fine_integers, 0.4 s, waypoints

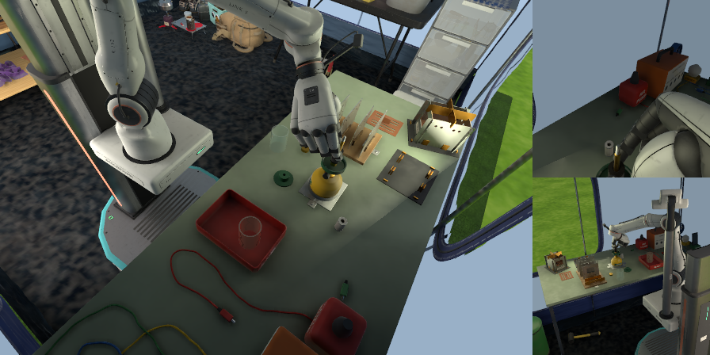R 625 162 175, 47 17 -86, 35 -94 1, 7, tips 21 44 176, 22 84 178, 9 61 101, -14 57 90, -30 57 80. Base. Camera 697 -362 684, -27 54 -80, 84 54 7
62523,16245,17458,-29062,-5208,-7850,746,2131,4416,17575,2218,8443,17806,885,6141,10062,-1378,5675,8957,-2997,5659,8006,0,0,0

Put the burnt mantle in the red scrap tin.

62461,16262,21245,-29055,-5219,-7852,0,2137,5013,17537,2302,7650,17626,893,6163,9361,-1369,5779,8284,-2998,5835,7486,-17,29,2
